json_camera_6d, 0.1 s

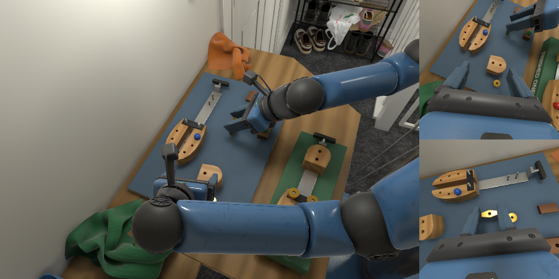R 63 -50 777, -60 18 78, 42 -76 50, 36. L -37 85 632, 16 -17 97, 98 10 -15, 84. Base. Camera 672, -6 -57 -82
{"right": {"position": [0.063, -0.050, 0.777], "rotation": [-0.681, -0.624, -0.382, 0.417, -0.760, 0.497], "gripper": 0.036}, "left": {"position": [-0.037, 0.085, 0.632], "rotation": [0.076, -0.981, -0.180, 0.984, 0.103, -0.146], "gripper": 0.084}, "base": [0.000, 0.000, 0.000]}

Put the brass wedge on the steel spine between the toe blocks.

{"right": {"position": [0.040, -0.060, 0.750], "rotation": [-0.681, -0.625, -0.382, 0.418, -0.760, 0.497], "gripper": 0.030}, "left": {"position": [-0.036, 0.085, 0.632], "rotation": [0.076, -0.981, -0.180, 0.984, 0.103, -0.146], "gripper": 0.084}, "base": [0.000, 0.000, 0.000]}
